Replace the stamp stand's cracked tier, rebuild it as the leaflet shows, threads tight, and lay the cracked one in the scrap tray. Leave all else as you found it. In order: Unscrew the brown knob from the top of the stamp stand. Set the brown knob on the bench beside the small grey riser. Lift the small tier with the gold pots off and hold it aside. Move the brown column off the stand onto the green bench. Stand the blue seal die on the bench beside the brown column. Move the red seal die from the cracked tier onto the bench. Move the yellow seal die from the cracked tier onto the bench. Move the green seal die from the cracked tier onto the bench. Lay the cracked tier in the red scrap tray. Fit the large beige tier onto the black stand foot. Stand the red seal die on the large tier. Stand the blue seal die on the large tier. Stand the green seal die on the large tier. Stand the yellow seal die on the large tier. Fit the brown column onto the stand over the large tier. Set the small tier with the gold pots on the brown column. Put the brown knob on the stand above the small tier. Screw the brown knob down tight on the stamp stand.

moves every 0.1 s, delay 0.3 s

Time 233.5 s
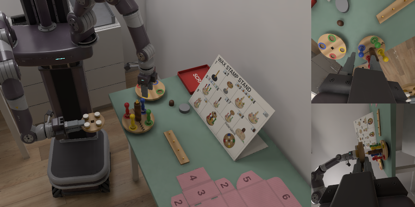C545 R423778496597500525500600502011e354715509 L488774540502600500457500410046e459656560

L492513495499506501500
L497511499
L499506501
L499501501500500500500
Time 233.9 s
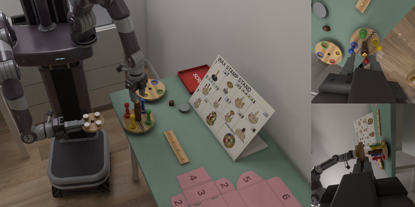C545 R423778496597500525500600502011e354715509 L479777532502600500432501427046e455657554

L498499501
L498499501
hold
hold
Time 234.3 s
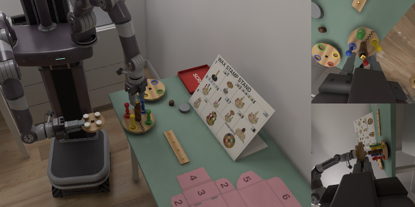C545 R423778496597500525500600502011e354715509 L479780532501600499431500428046e456659552

L499502501
L499505501
L499509501
L500512501
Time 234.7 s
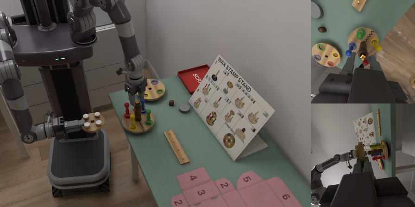C545 R423778496597500525500600502011e354715509 L478780532501600499431500428046e456659552

L500514501
L499514501
L499510500
L499505500500500499460
